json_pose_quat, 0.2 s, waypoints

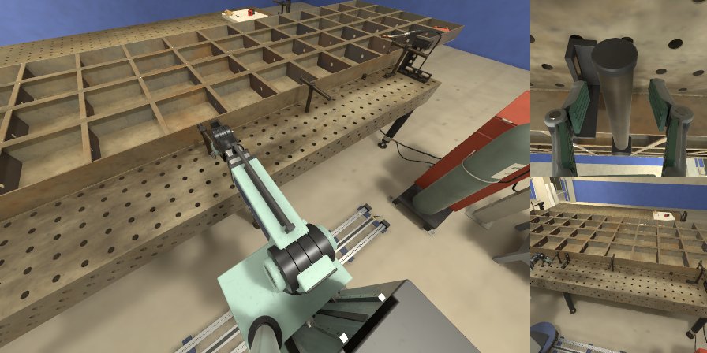R 657 -21 162, 49 -1 -87, -7 100 -5, 61. Base. Camera 16 130 823, 49 -32 -81, -55 -84 0
{"arm": {"position": [0.657, -0.021, 0.162], "rotation": [0.252, -0.039, 0.967, -0.014], "gripper": 0.061}, "base": [0.000, 0.000, 0.000]}

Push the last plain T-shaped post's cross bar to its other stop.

{"arm": {"position": [0.704, -0.022, 0.242], "rotation": [0.250, -0.042, 0.967, -0.017]}}
